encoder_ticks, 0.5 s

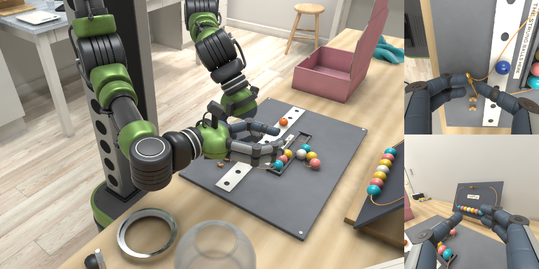R joints 27 10 75 89 -103 -5, 614 -236 149, 81 59 0, 59 -81 0, 30, tips 0 -24 146, 12 23 147, -12 23 147. L joints -47 17 83 -28 -70 -133, 481 -145 24, 0 0 -100, 100 -7 0, 13, tips 0 16 129, 12 -15 131, -12 -15 131. Torso joints 648. Base. Camera 805 -717 523, -49 65 -59, 80 60 0
2358,2166,2899,3057,872,1993,30,0,-24,146,12,23,147,-12,23,147,1508,2236,2988,1730,1249,529,13,0,16,129,12,-15,131,-12,-15,131,648,0,0,2048

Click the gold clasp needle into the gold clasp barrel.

2358,2167,2898,3057,872,1992,30,0,-24,145,12,23,147,-12,23,147,1520,2205,3006,1767,1299,489,14,0,16,129,12,-15,130,-12,-15,131,648,0,0,2048
